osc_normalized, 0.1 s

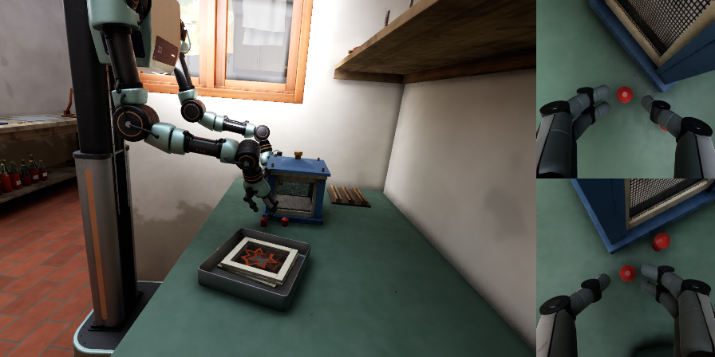R 478 -145 61, 24 38 -89, 85 -53 0, 38, tips 0 -28 146, 12 27 147, -12 27 147. L 538 177 60, 31 -33 -89, -73 -68 0, 38, tips 0 28 145, 12 -27 147, -12 -27 147. Base. Camera 441 -1026 437, 5 96 -28, 100 -3 7

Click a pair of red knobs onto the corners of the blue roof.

[0.000, 0.000, 0.000, 0.000, 0.000, 0.000, 0.40, 0.000, 0.000, 0.000, 0.000, 0.000, 0.000, 0.000, 0.000, 0.000, 0.000, 0.000, 0.000, 0.000, 0.000, 0.000, 0.40, 0.000, 0.000, 0.000, 0.000, 0.000, 0.000, 0.000, 0.000, 0.000, 0.000, 0.000, 0.000]
